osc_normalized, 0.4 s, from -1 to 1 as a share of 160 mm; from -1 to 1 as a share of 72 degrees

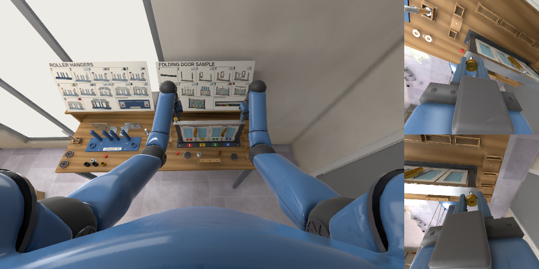R 637 -253 277, 0 0 -100, 27 -96 0, 27. L 631 155 277, 0 0 -100, 27 -96 0, 26. Base. Head 0 58. Camera 100 0 956, 53 0 -85, 0 -100 0

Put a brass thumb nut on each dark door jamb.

[0.000, 0.000, 0.000, 0.000, 0.000, 0.000, 1.00, 0.003, 0.003, -0.036, 0.000, 0.000, 0.000, 0.99, 0.000, 0.000, 0.000, 0.000, 0.000]
